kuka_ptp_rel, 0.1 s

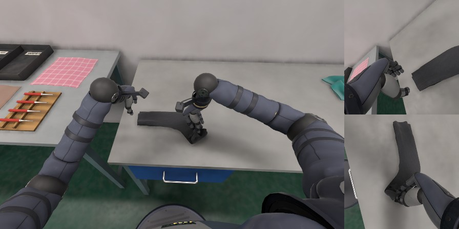R joints 49 43 -57 112 61 -99 31, 425 -181 851, -47 -24 -85, 76 38 -53, 0, tips 15 37 125, 22 51 126, 4 51 125, -13 47 122, -28 49 109. L joints 38 15 -38 106 19 -92 30, 563 62 899, 3 -1 -100, -97 24 -3, 46, tips 15 -16 124, 21 -77 125, 4 -78 126, -12 -78 122, -28 -80 110. Torso joints 669. Base. Head -12 52. Camera 124 -16 1374, 60 -13 -79, -21 -98 0

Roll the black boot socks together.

R: PTP_REL {A1 0.66, A2 -1.67, A3 -0.80, A4 -2.78, A5 0.18, A6 -0.96, A7 -0.71}
L: GRIP(46.5)
